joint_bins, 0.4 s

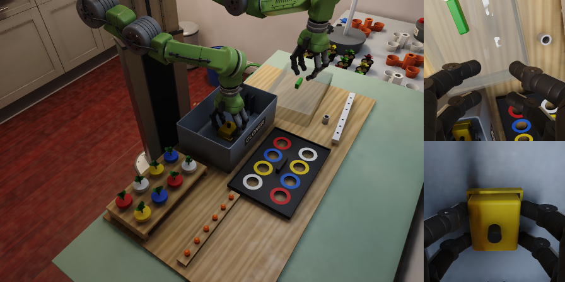R joints -31 -7 64 36 141 115 148, 467 30 41, 0 -1 -100, 91 41 0, 47, tips 18 -31 147, 18 32 147, -18 31 147, -18 -31 147. L joints 15 -9 80 41 120 149 -65, 505 310 183, -1 -2 -100, 98 18 -1, 27, tips 18 22 146, 18 -21 146, -18 -21 146, -18 21 146. Torso joints 802. Base. Camera 1131 -403 774, -62 34 -71, 51 86 -3

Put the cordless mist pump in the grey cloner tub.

129 124 141 121 126 132 124 110 128 123 128 128 133 128 128 133 128 128 123 128 135 149 100 133 143 125 184 55 128 128 128 128 128 128 128 128 128 128 128 128 125 128 128 128
